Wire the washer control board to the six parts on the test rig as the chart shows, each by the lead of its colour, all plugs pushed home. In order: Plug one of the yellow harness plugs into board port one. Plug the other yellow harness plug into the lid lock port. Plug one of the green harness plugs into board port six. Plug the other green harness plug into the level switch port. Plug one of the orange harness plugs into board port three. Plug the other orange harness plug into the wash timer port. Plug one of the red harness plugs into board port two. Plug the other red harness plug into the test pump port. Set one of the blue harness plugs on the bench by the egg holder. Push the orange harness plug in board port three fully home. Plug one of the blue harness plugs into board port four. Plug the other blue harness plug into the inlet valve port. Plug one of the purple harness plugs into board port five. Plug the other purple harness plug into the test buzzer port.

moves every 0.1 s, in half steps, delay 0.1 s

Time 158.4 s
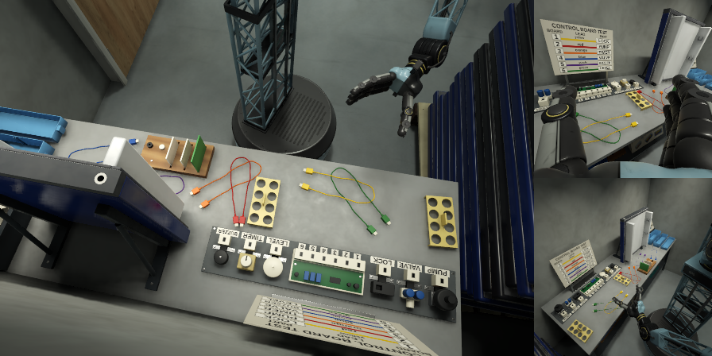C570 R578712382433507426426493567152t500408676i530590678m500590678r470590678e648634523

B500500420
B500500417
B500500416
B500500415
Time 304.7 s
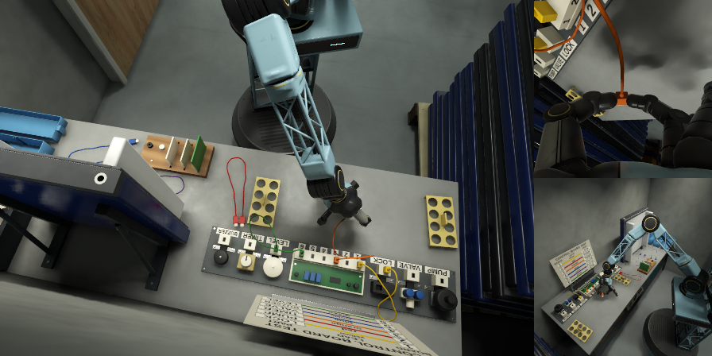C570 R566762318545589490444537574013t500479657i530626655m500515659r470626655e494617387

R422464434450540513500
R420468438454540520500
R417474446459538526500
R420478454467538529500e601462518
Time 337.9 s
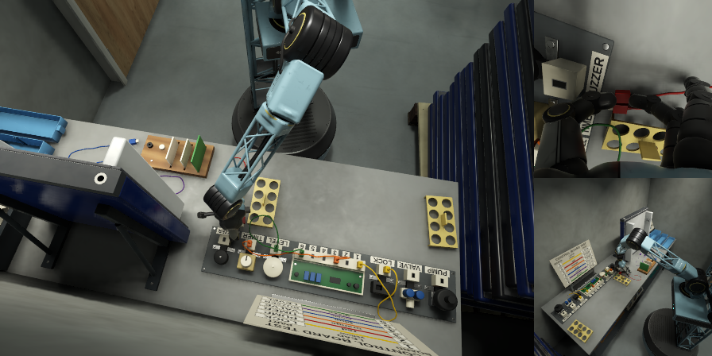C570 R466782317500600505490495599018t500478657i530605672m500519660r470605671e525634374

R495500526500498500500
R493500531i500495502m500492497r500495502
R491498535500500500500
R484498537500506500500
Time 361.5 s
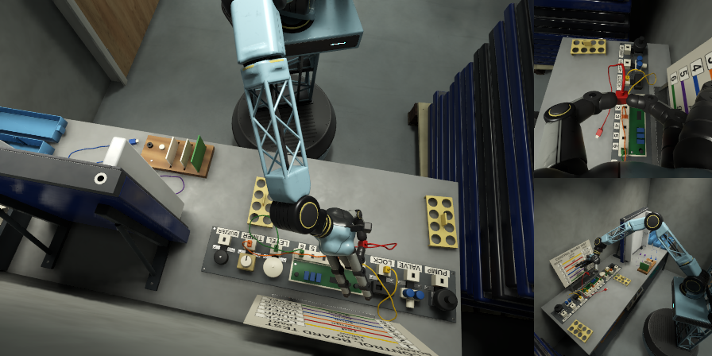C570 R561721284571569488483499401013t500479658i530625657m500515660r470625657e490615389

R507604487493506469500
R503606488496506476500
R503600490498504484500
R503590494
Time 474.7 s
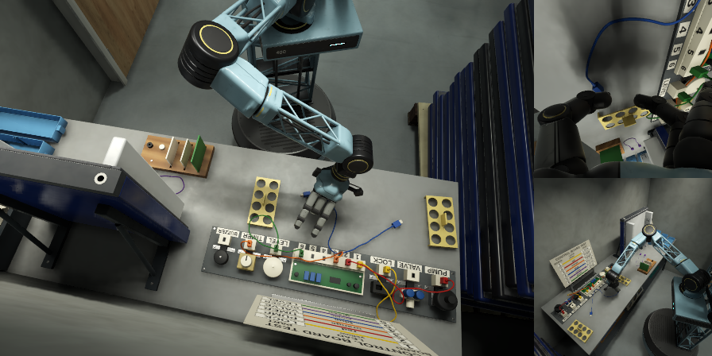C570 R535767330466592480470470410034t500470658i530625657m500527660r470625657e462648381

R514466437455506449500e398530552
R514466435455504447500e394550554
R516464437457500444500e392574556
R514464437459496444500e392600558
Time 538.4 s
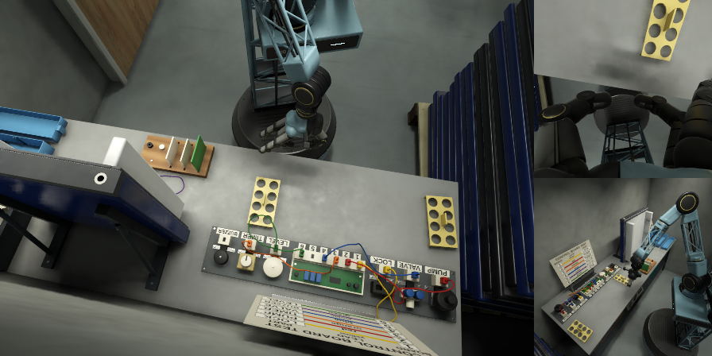C570 R520745372495599488400495501034t500470658i530622659m500528660r470625657e480584431

R396500514518476502500
R388500517518474504500
R378500518520472506500e427524529
R373502520521470508500e443520525
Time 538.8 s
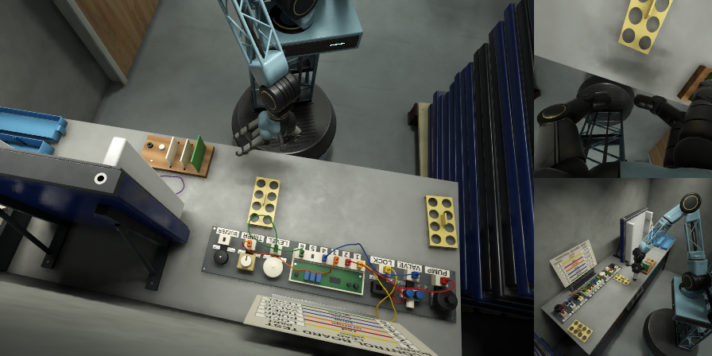C570 R498745375494600500402494483034t500470658i530622659m500528660r470625657e464588437

R369500519523468508500e452520521
R365502521523466510500
R361500521521466512500
R361502521521466514500
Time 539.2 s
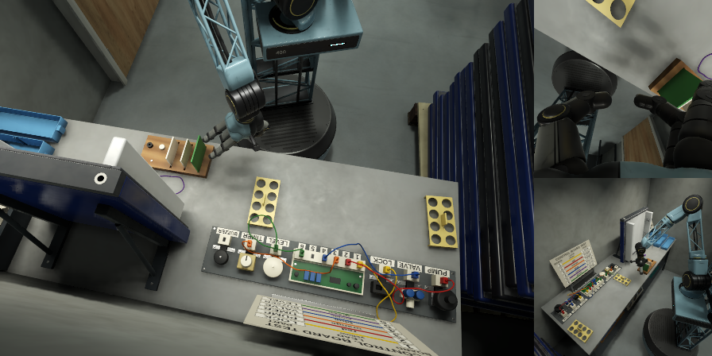C570 R472745380488598513408494461034t500470658i530622659m500528660r470625657e452592443

R362502517519466516500
R364504509517466516500
R366504495513464515500
R365506485511462515500
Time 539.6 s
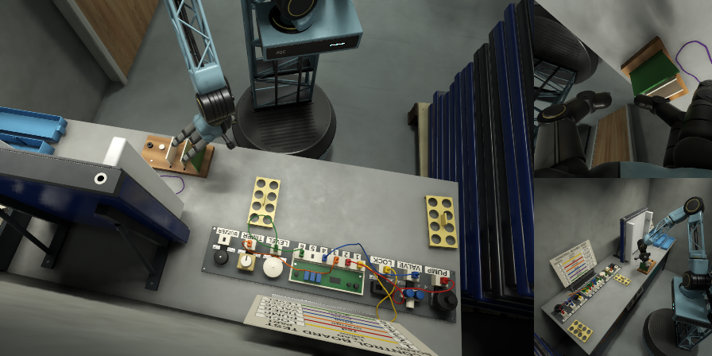C570 R444745383476595520421493440034t500470658i530622659m500528660r470625657e444596446

R366508473507462513500
R367510463505462511500
R366510455503460510500
R366510453501458510500
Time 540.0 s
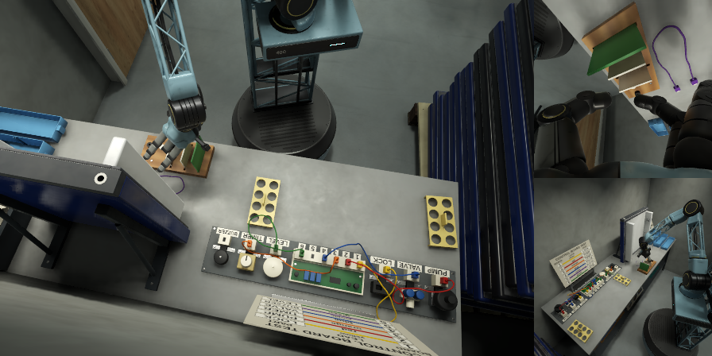C570 R417747378465592518439493421034t500470658i530622659m500528660r470625657e437602447

R368510453499458510500e461536508
R368508453499460510500e459538510
R368510453499460510500e459540510
R368510453497460510500e461540510
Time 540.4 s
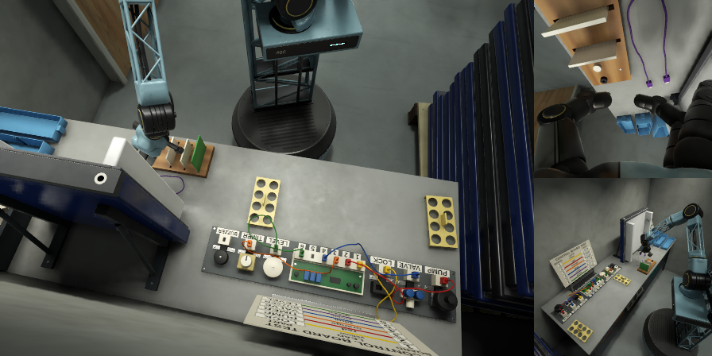C570 R394749370458590510461492408034t500470658i530622659m500528660r470625657e428610449

R370510455497460510500e461542512
R374512455495460510500e459546512
R389520461495464510500e461548508
R407528467495472510500e465548505
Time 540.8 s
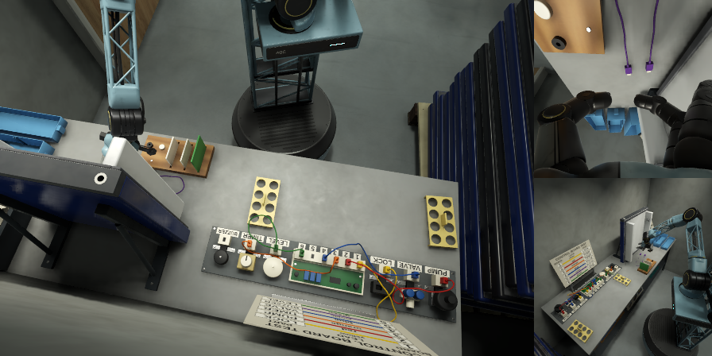C570 R364751360453588496490490401034t500470658i530622659m500528660r470625657e419619451

R434534473495480508500
R458534480495486506500
R481528488
R495522493498496502500
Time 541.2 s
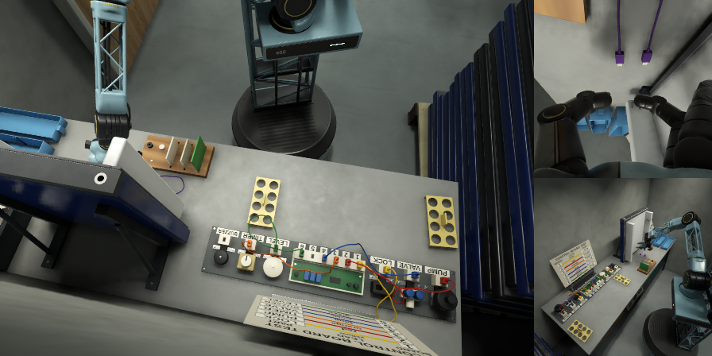C570 R352758356451586489503489401034t500470658i530622659m500528660r470625657e413628452

R500514496
hold
hold
hold
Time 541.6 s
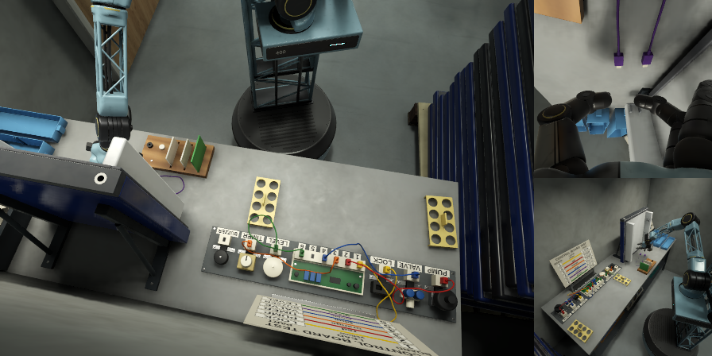C570 R351761356451586488504488401034t500470658i530622659m500528660r470625657e412630451

hold
R504506500
R506516503498498500500
R506532505
R504544504
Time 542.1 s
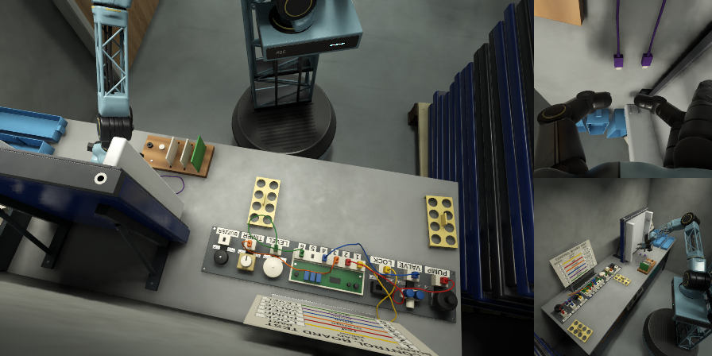C570 R352762356451586487505488401034t500470658i530622659m500528660r470625657e412631451

R504554502
R504558500
R502556502e485538488
R500550500e485538490
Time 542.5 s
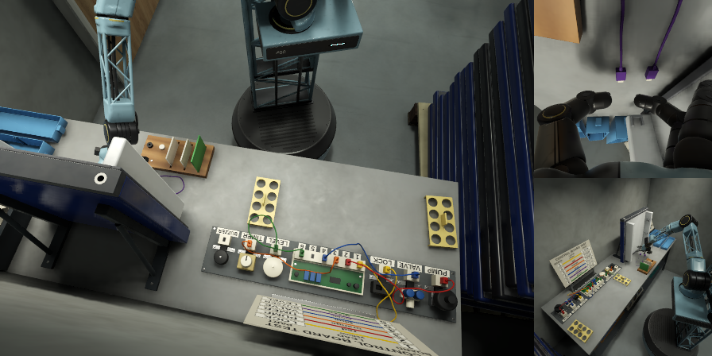C570 R353772356451586487505488401034t500470658i530622659m500528660r470625657e410636448

R500540502
R500526500
hold
R500502500
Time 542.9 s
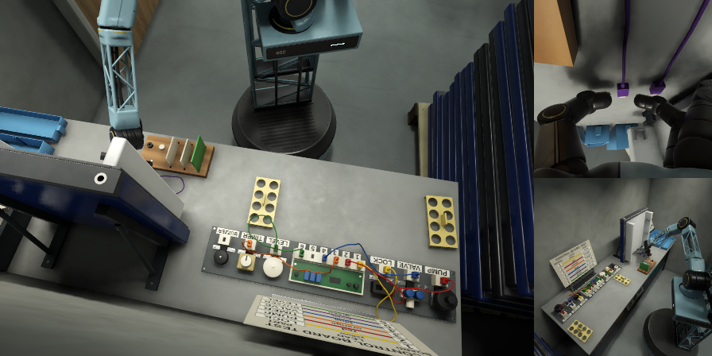C570 R353780357451586487505488401034t500470658i530622659m500528660r470625657e408642446

hold
hold
R500502500
R500506500
R500510500
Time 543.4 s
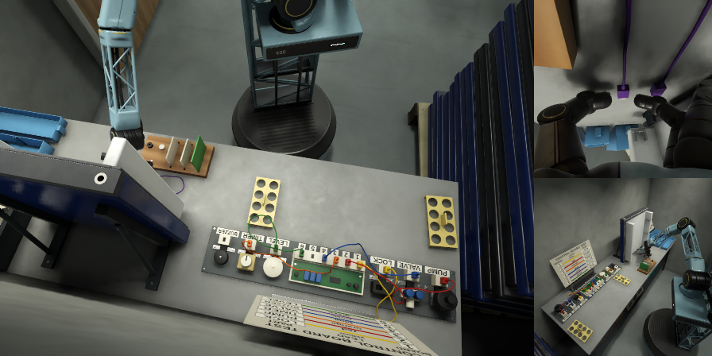C570 R352781357451586487505487401034t500470658i530622659m500528660r470625657e408642446

R502512500
R502514500
R502514500
R500512500
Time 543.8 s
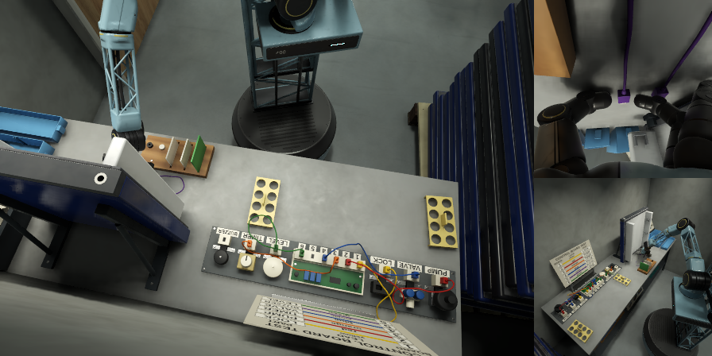C570 R353783357451586487505487401034t500470658i530622659m500528660r470625657e407644446

R500500500
hold
Rt500500501
hold
hold
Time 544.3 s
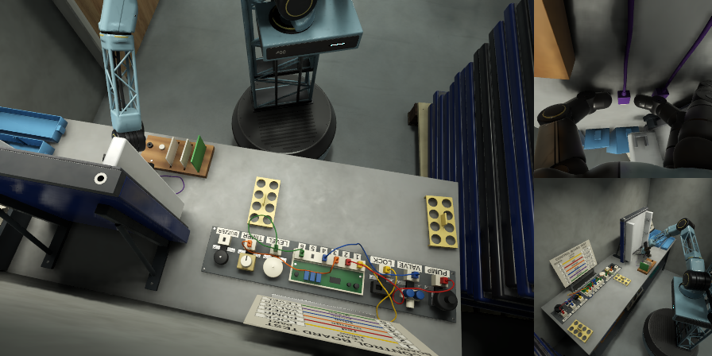C570 R352784357451586487505488401033t500471658i530622659m500528660r470625657e407644445

hold
Ri500502498m500499500
Rt500504500m500496500
Rm500495500
Rt500504500i500503497m500495500
Rt500503500m500495500
Rt500503500m500495500
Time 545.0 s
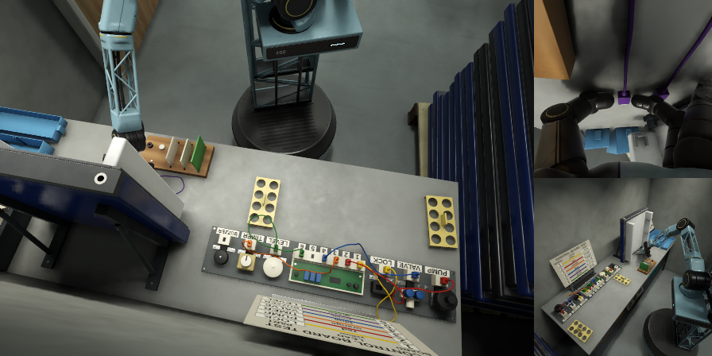C570 R352784357451586487505488401025t500474658i530621660m500523660r470625657e407644445

Rt500503500m500495500
Rt500503500m500495500
Rt500504500m500495500
Rt500501499m500497498
Rt500507496i500501499m500486492r500495504
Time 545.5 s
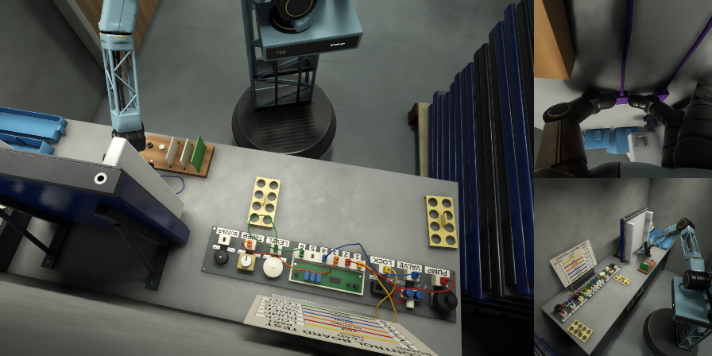C570 R352784357451586487505487401016t500477658i530621660m500517661r470625657e407644445

Rt500514491i500497502m500476484r500493506
Rt500517490i500494505m500473482r500493506
R500500500i500494505r500492506
R500502500t500519489i500495503m500472482r500492506
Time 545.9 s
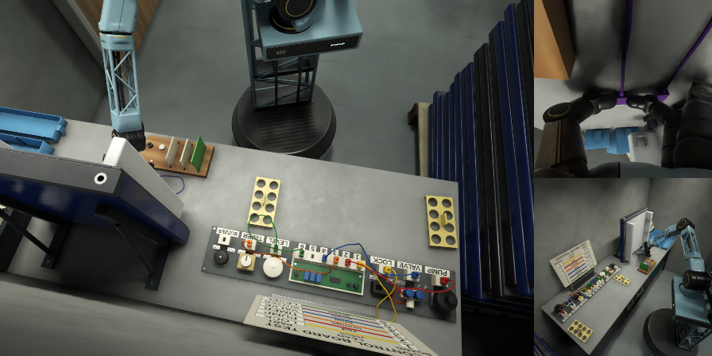C570 R352784357451586487505487401013t500478657i530615665m500515659r470619662e407644445

Ri500495503r500492506
Ri500495504r500492505
R500504500i500492505r500492505
Rr500492505
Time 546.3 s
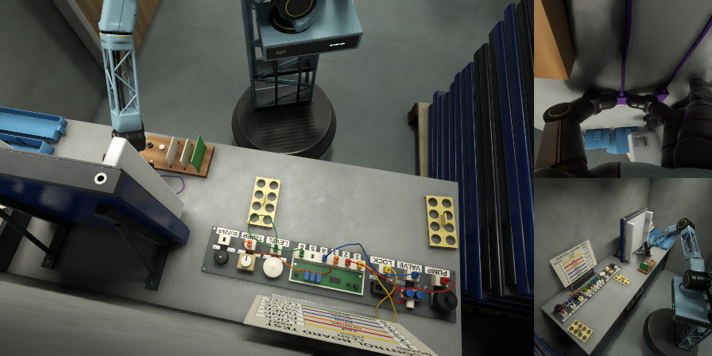C570 R352784356451586486505487401013t500479657i530612667m500515659r470610669e407644445

Rr500492505
Ri500492505r500494503
hold
hold
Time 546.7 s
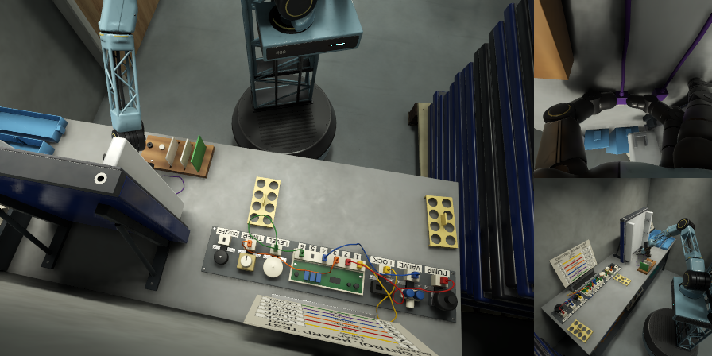C570 R352784356451586486505486401013t500479657i530610668m500515659r470599675e407644446

Ri500510492m500472482r500513492
Ri500516487r500517489
Ri500516487r500517489
Ri500511491r500516488
Ri500503497r500512491
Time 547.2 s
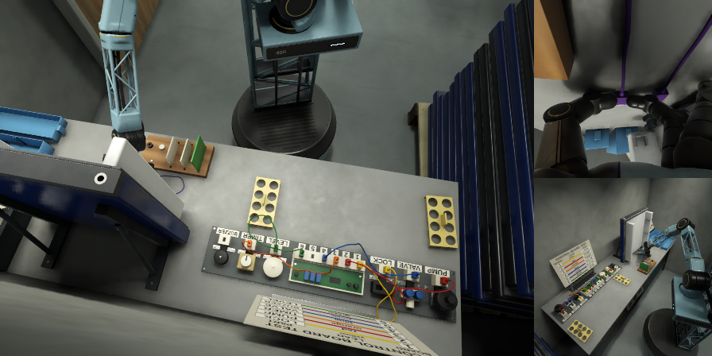C570 R352784356451586486505487401013t500479657i530624658m500515659r470614665e407644445

Ri500499501r500508493
Ri500498502
hold
hold
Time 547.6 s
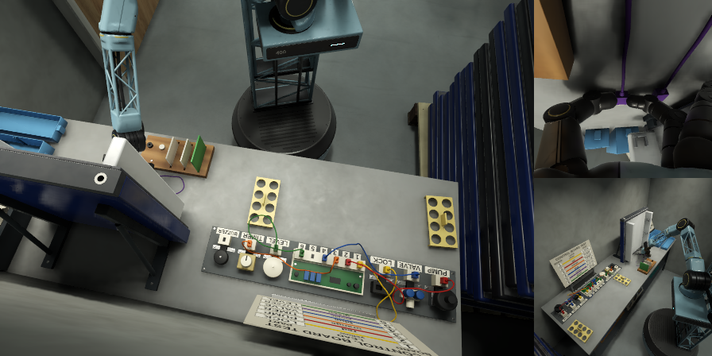C570 R352784356451586487505487401013t500479657i530625657m500515659r470626656e407644445

R500500502
R502494504
R501484506
R501472508
R503458512500498502500
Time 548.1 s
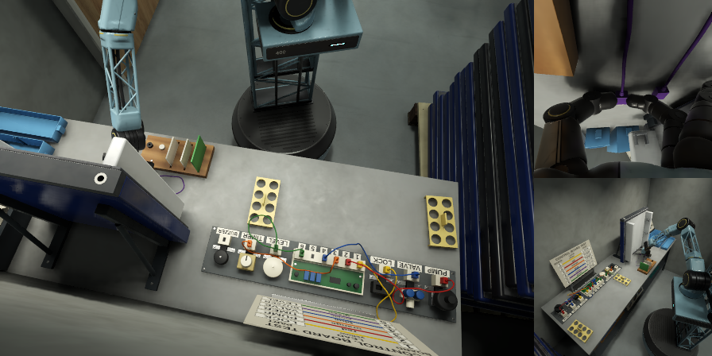C570 R353782357451586487505487401013t500479657i530625657m500515659r470626655e408643446

R502446518500496504500
R505432527497494506500e516442540
R505418533495492506500e521432554
R505404535491488505500e528420567
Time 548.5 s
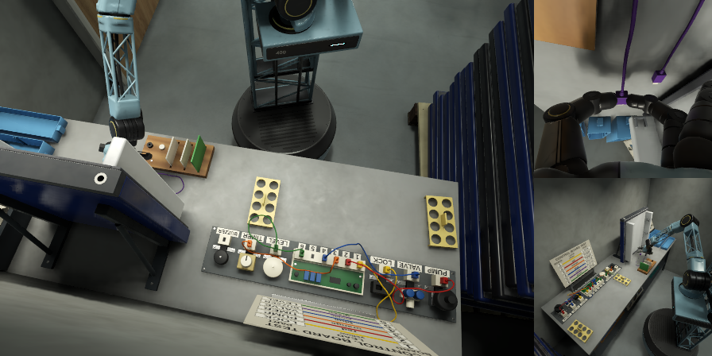C570 R353771361448584484509487401013t500479657i530625657m500515659r470626655e410634450

R503396530487484505500e533416574
R502406524486484503500e531428569
R500424518488484501500e538436546
R501436512490486501500e551434517
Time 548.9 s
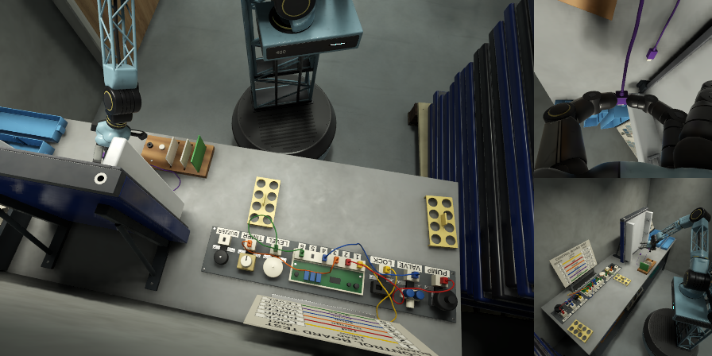C570 R354752367448581472519479404013t500479658i530625657m500515659r470626655e416618464

R501436510490486501500e562428498
R499434510490484501500e565430492
R497434508490482499500e560438498
R498434504490482499500e561444494
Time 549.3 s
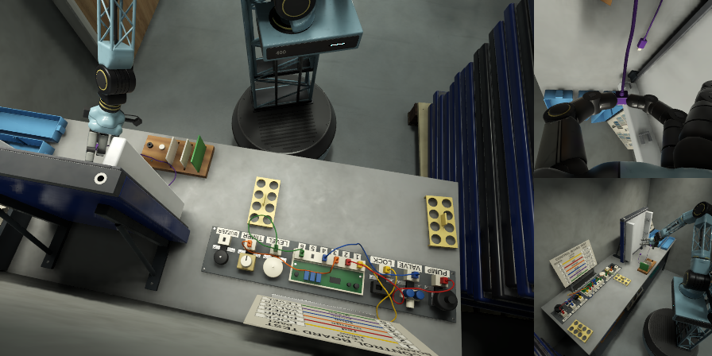C570 R354738369451578461530473409013t500479658i530625657m500515659r470626655e427605466

R498434504490482497500e562448484
R498438500490482497500e566452466
R496442496492482497500e560462462
R497444494494482495500e551472469
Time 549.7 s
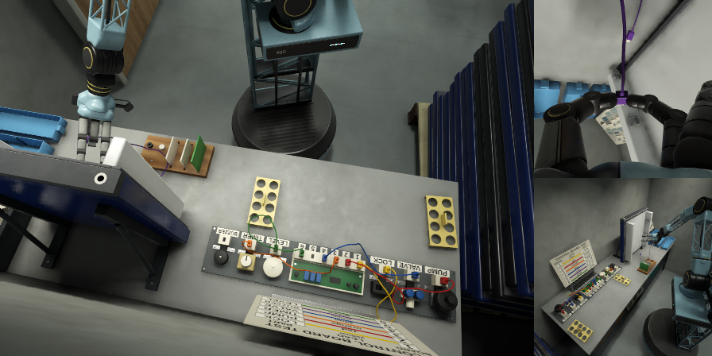C570 R354725369458575450540466415013t500479658i530625657m500515659r470626655e439594463

R498438496496480496500e542476480
R496432498496480496500
R497430492498480496500
R495432491503480494500
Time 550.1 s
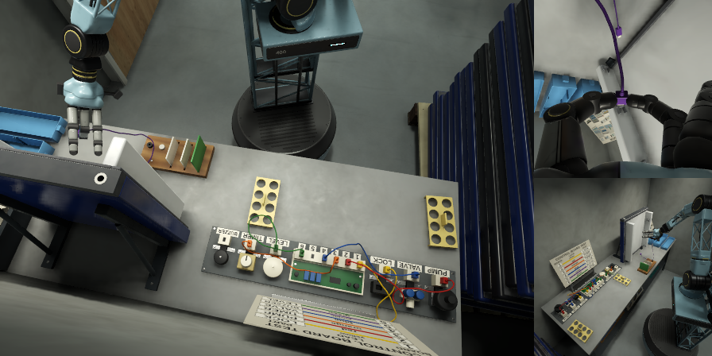C570 R354714368466575443549463421013t500479658i530625657m500515659r470626655e448589459

R497428492503480494500
R497430494505482494500
R497428492506482497500
R497428490510482497500
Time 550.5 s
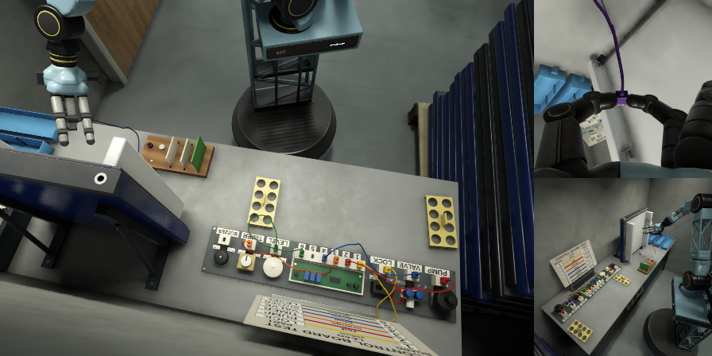C570 R353699366477577441559463428013t500479658i530625657m500515659r470626655e454586457

R497428490512484497500
R497430490512486497500
R499430490514488497500
R499442492512492497500
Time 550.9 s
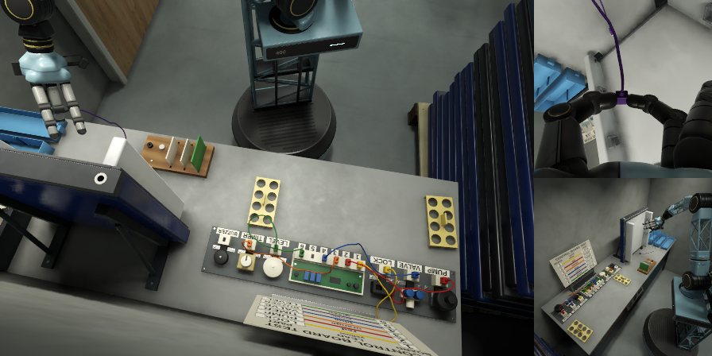C570 R353685364485582445566467433013t500479658i530625657m500515659r470626655e457585454

R498466496508496499500
hold
hold
hold
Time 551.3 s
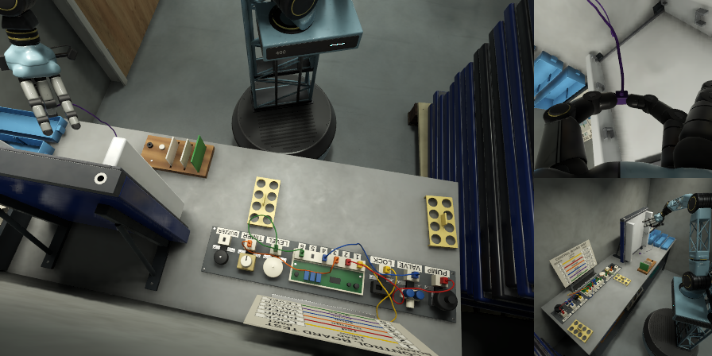C570 R353679364487585449568470433013t500479658i530625657m500515659r470626655e458585452

hold
hold
hold
hold
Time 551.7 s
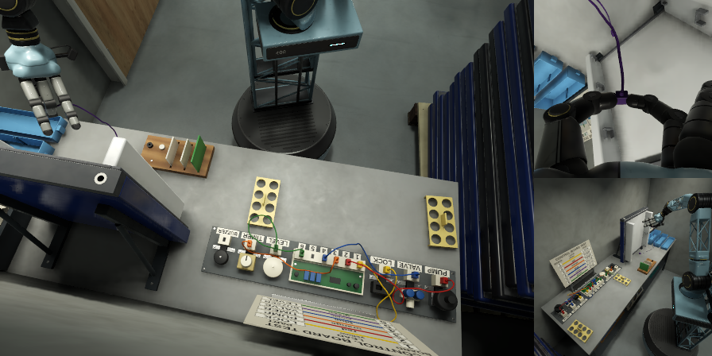C570 R353679364487585449568470433013t500479658i530625657m500515659r470626655e458585452

hold
R500472496506496501500
R501444492514492499500
R501426488518494502500
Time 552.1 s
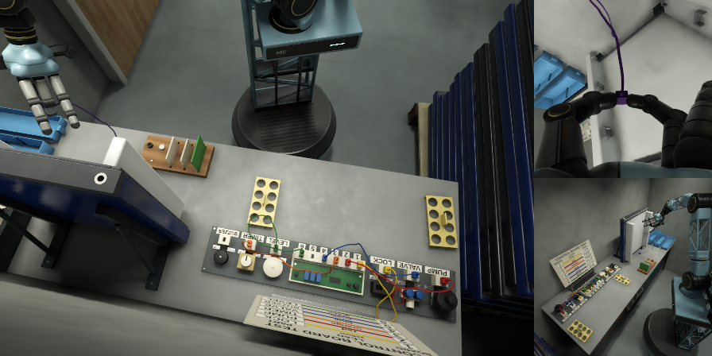C570 R353675363488586451569472433013t500479658i530625657m500515659r470626655e458585452

R501428490518496502500
R501428490518498502500
R503428492518500502500
R505430490518502502500
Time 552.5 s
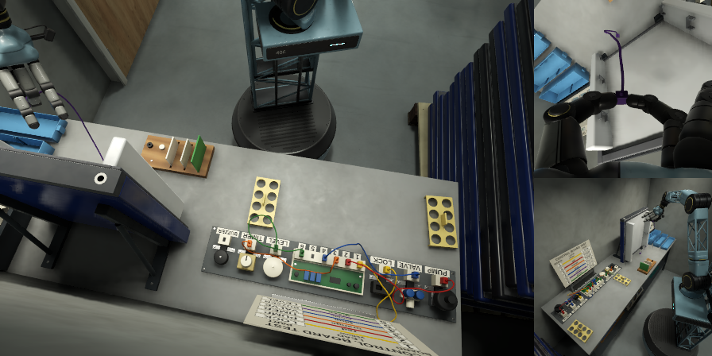C570 R354661362488591461571481432013t500479658i530625657m500515659r470626655e460586447

R507430493516506502500
R507428493516508502500
R509430493514508501500
R511432493512510501500
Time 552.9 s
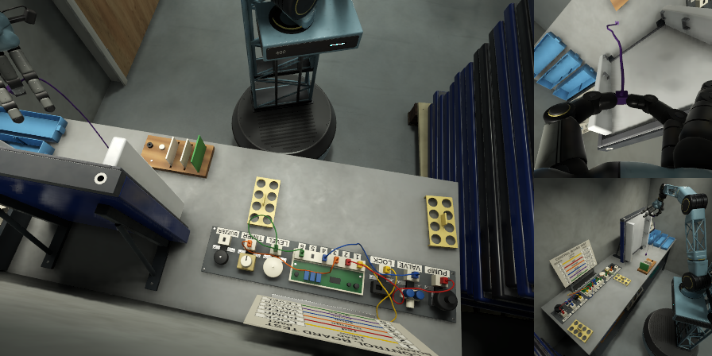C570 R355647361486595472568489428013t500479658i530625657m500515659r470626655e461587443

R513438495512512503500
R517438494510512503500
R519438494510512501500
R531428495510518501500
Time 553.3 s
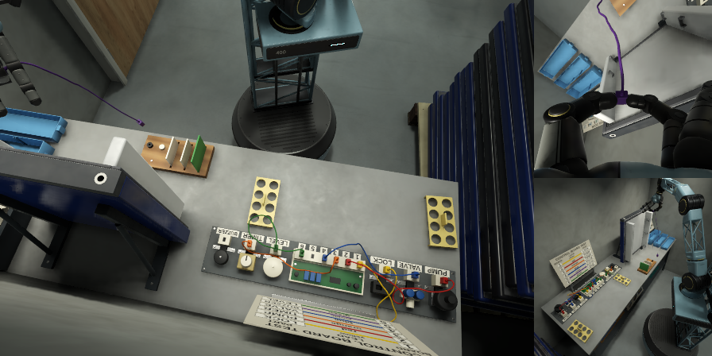C570 R358634360482596480563495422013t500479658i530625657m500515659r470626655e463588439

R545422494510524501500
R565424492508524499500
R575438495504522498500
R585460496502520496500
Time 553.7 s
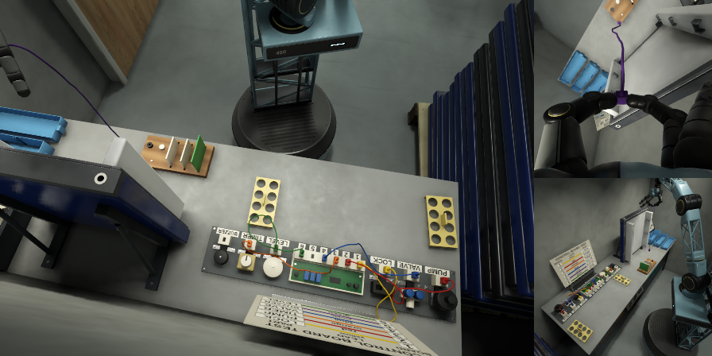C570 R367619359480597488550500413013t500479658i530625657m500515659r470626655e466588435

R599474498503518494500
R611488497505514490500
R611500497505512490500
R597504497503508492500
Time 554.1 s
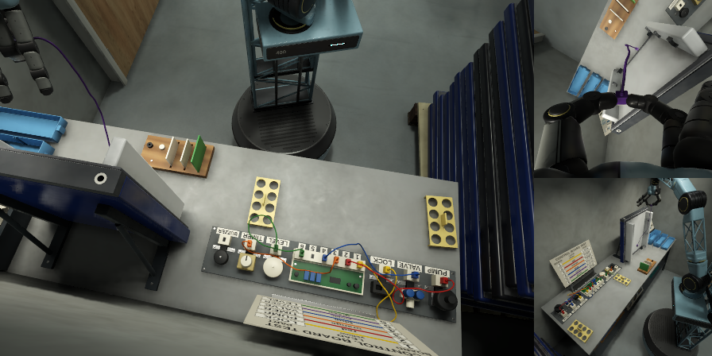C570 R387615358483598492539500408013t500479658i530625657m500515659r470626655e478581438

R581502498503506494500
R566500499503504494500
R564504498503504492500
R568502499503506494500
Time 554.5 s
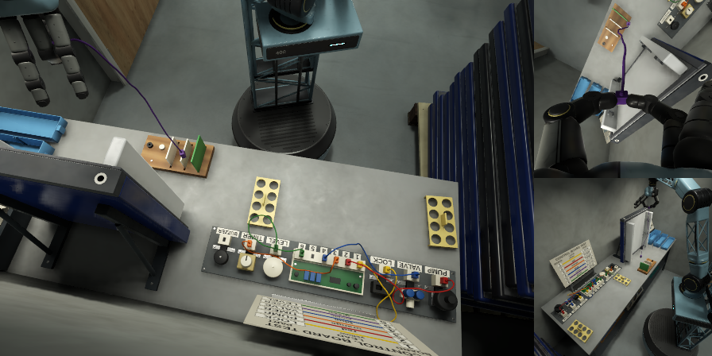C570 R403616358486599494535500406013t500479658i530625657m500515659r470626655e488577443

R568502499503506494500
R569500497503506494500
R569502497503504494500
R570502499501504494500
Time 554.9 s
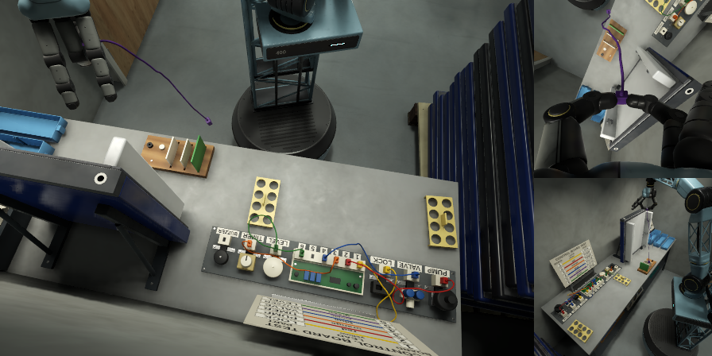C570 R417617358489599496531500405013t500479658i530625657m500515659r470626655e494574447

R570502499501506494500
R568502499503506494500
R569504497503506494500
R571504495503506494500
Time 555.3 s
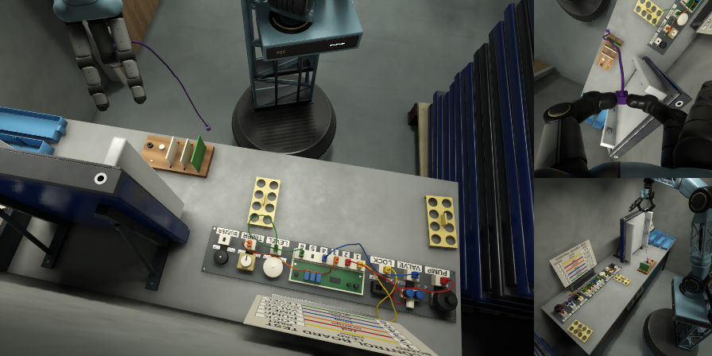C570 R431617357492600498528500404013t500479658i530625657m500515659r470626655e499572452

R571502495501506494500
R569502495501506494500
R569504495501506492500
R569504495503506492500
